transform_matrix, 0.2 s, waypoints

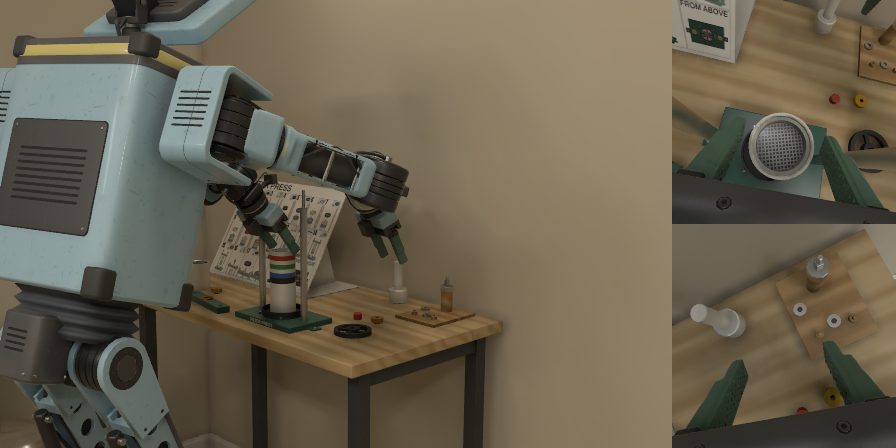R 635 -260 144, 39 -21 -90, -47 -88 0, 72. L 453 -72 176, 59 -16 -79, -25 -97 0, 72. Base. Camera -1219 -1277 570, 83 53 -16, 54 -84 0
right matrix: 0.793 -0.470 0.388 0.635 -0.423 -0.883 -0.205 -0.260 0.439 -0.001 -0.899 0.144; gripper: 0.072
left matrix: 0.763 -0.254 0.594 0.453 -0.199 -0.967 -0.157 -0.072 0.615 0.001 -0.789 0.176; gripper: 0.072
base: 0.000 0.000 0.000

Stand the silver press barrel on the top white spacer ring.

right matrix: 0.792 -0.471 0.388 0.635 -0.424 -0.882 -0.207 -0.260 0.440 -0.001 -0.898 0.144
left matrix: 0.766 -0.241 0.596 0.442 -0.189 -0.971 -0.149 -0.064 0.615 0.001 -0.789 0.190
